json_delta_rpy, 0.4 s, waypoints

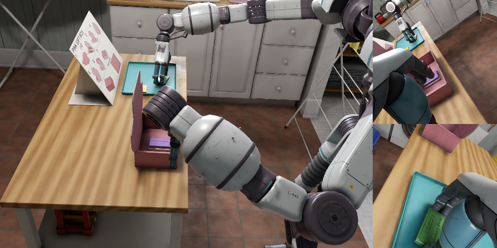R 692 -495 864, 0 0 -100, 24 97 0, 70, tips 21 13 153, 30 104 155, 6 104 154. L 632 223 1048, 0 0 -100, 5 100 0, 119, tips 21 14 152, 30 -129 154, 6 -130 155. Base. Camera 647 1052 1772, -4 -79 -61, -100 1 6

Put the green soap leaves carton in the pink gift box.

{"right": {"position": {"x": 0.6, "y": -0.4, "z": 27.7}, "rotation": {"roll": -0.1, "pitch": -0.1, "yaw": 0.0}, "grip": 0.47, "thumb": {"thumb_x": 0.3, "thumb_y": 9.0, "thumb_z": -0.2}, "index": {"index_x": -0.1, "index_y": -6.7, "index_z": -0.1}, "middle": {"middle_x": 0.0, "middle_y": -2.9, "middle_z": -0.2}}, "left": {"position": {"x": 0.1, "y": 0.0, "z": 0.5}, "thumb": {"thumb_x": 0.0, "thumb_y": -0.3, "thumb_z": 0.5}, "index": {"index_x": 0.1, "index_y": -0.2, "index_z": -0.1}, "middle": {"middle_x": -0.1, "middle_y": -0.2, "middle_z": 0.0}}, "base": {"forward": 0.1, "left": -0.1, "turn_left": 0.0}}
